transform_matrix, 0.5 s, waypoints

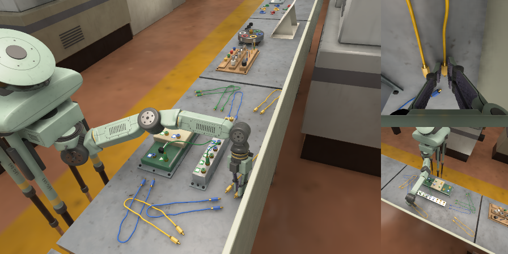R 909 149 23, 9 -29 -95, 95 -27 17, 13. Base. Camera 1082 -490 893, -38 68 -63, 90 42 -9
matrix: 0.303 0.949 0.093 0.909 0.920 -0.265 -0.289 0.149 -0.249 0.173 -0.953 0.023; gripper: 0.013
base: 0.000 0.000 0.000

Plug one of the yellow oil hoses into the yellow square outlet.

matrix: 0.302 0.937 0.179 0.885 0.946 -0.317 0.064 0.180 0.117 0.150 -0.982 0.136; gripper: 0.000
